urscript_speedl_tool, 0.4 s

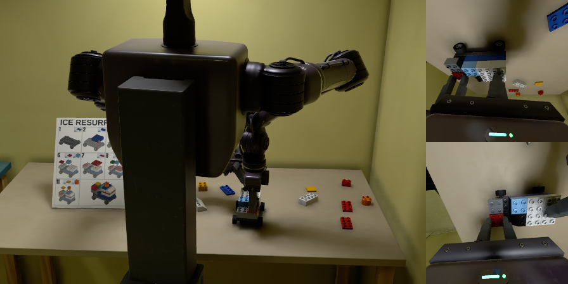R 123 776 1462, 0 100 0, 15 0 99, 25. L 115 762 1573, 55 82 -19, 32 0 95, 0. Base. Camera 852, 0 36 93, 100 0 0

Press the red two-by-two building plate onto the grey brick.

speedl(in_tool([-0.001, 0.001, -0.001, 0.00, 0.00, 0.00]), a=5) # right
rq_move(174) # right
speedl(in_tool([0.000, 0.000, 0.000, 0.00, 0.00, 0.00]), a=5) # left
rq_move(255) # left
set_base([0.000, 0.000, 0.000])
